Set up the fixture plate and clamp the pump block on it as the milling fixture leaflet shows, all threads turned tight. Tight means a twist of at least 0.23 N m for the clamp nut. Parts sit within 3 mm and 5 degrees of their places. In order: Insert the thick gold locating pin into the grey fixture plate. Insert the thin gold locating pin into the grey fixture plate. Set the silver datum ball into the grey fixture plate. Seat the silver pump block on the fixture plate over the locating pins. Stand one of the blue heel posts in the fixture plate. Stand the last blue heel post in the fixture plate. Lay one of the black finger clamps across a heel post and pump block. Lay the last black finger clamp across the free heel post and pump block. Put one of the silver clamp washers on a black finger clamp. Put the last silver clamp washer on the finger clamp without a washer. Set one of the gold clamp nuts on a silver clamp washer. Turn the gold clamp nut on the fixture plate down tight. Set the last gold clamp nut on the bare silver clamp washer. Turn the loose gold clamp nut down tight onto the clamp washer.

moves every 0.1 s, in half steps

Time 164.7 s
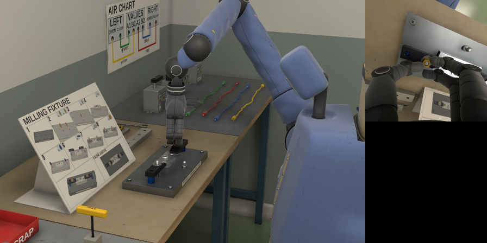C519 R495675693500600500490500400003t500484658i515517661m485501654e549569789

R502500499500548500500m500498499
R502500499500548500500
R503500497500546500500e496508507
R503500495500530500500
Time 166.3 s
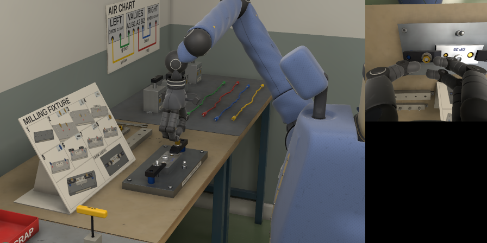C519 R494670694500600500461500408022t500475659i515525661m485514657e551569791

R460470549496456493500e532484505
R451478559494444490500t500501500m500504502e523486500
R445484564494440490500m500502501e510488492
R445490566496440491500e500486477
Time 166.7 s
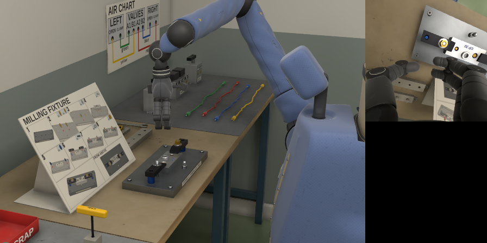C519 R484665707508600496498496400026t500475658i515524660m485523660e556567791

R447492564498440491500e492480461
R448496563499440489500e487474441
R448498561501440488500
R446500562503440488500
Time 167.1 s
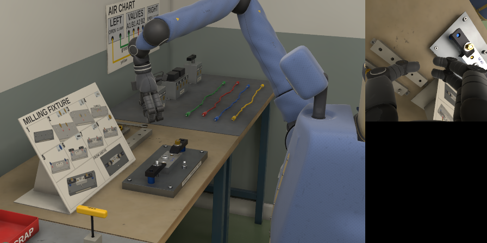C519 R472664721519598499541491409026t500475659i515524660m485523660e554562780

R446502562505440489500
R448504561507440489500
R448506561508440492500e466480381
R451508559508440492500e456496401
